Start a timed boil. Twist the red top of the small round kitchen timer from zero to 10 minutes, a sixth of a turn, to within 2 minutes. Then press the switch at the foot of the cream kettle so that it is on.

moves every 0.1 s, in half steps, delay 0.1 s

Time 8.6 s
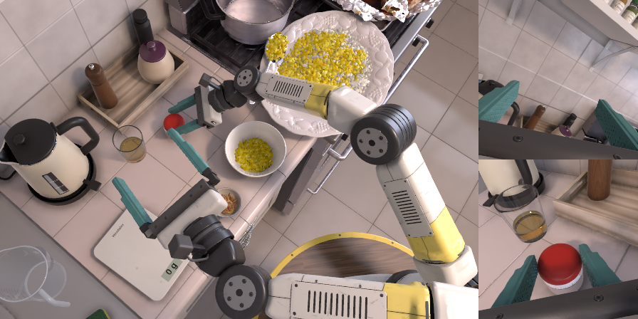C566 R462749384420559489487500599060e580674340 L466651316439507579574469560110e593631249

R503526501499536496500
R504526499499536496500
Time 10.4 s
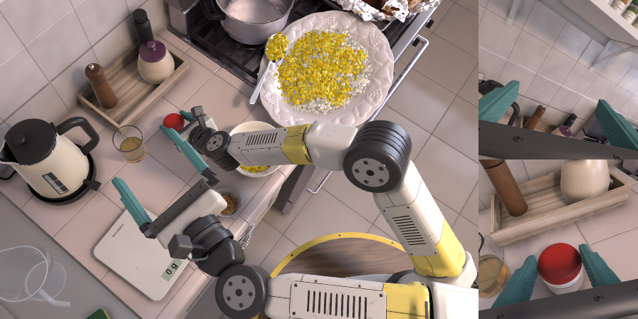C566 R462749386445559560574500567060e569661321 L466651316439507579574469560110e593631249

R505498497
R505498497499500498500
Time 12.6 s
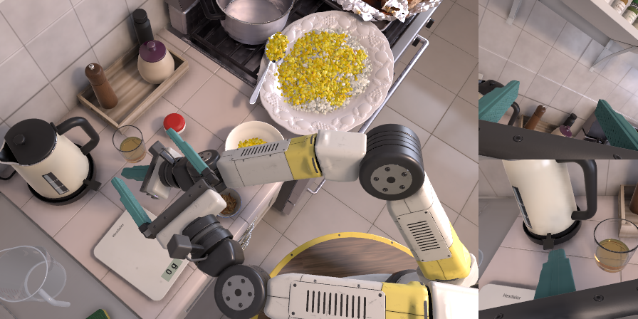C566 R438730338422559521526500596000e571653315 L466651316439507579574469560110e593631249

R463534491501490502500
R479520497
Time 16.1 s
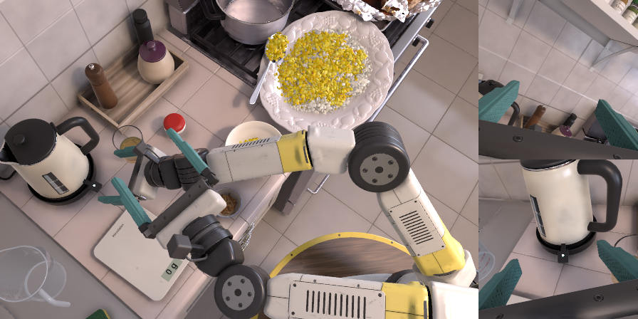C566 R430727335420558515519500598110e569661321 L466651316439507579574469560110e593631249

hold
hold
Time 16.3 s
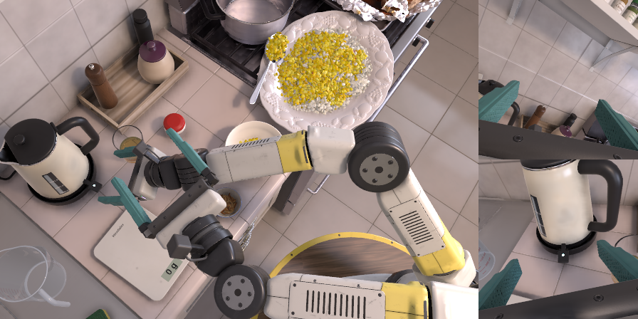C566 R430727335420558515519500598110e569661321 L466651316439507579574469560110e593631249

hold
hold
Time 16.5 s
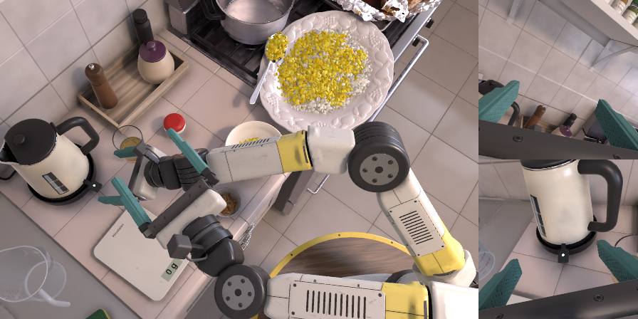C566 R430727335420558515519500598110e569661321 L466651316439507579574469560110e593631249

hold
hold
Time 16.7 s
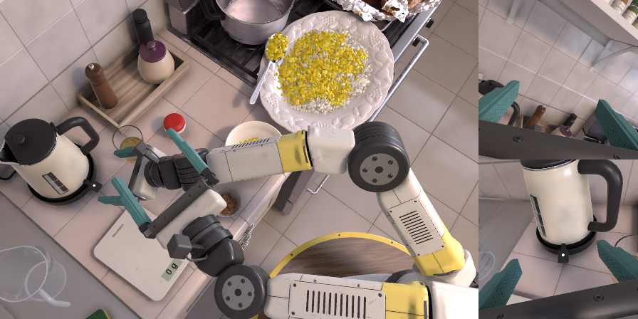C566 R430727335420558515519500598110e569661321 L466651316439507579574469560110e593631249

hold
hold
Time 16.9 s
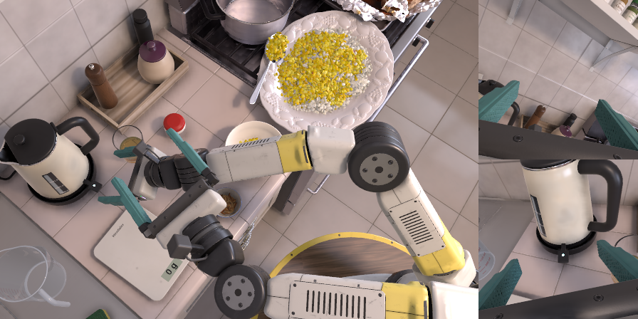C566 R430727335420558515519500598110e569661321 L466651316439507579574469560110e593631249

hold
hold
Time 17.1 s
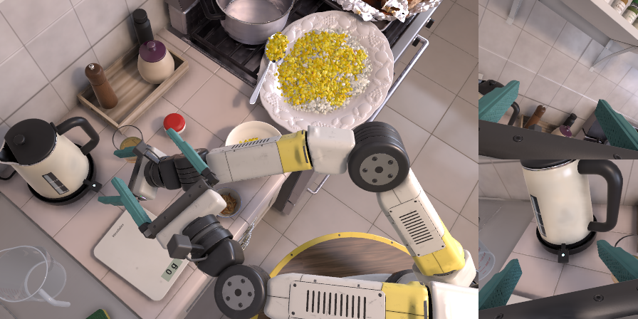C566 R430727335420558515519500598110e569661321 L466651316439507579574469560110e593631249

hold
hold
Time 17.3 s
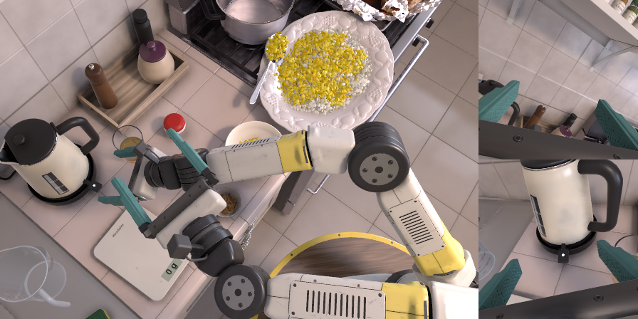C566 R430727335420558515519500598110e569661321 L466651316439507579574469560110e593631249

hold
hold
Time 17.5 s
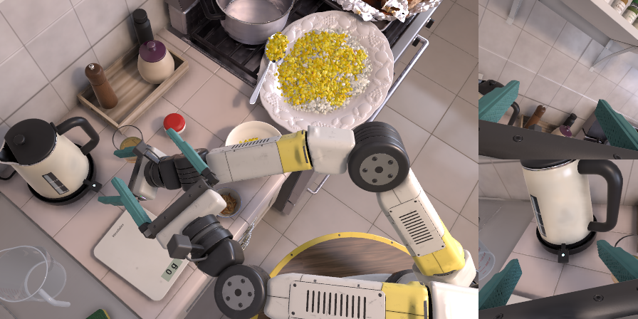C566 R430727335420558515519500598110e569661321 L466651316439507579574469560110e593631249

done
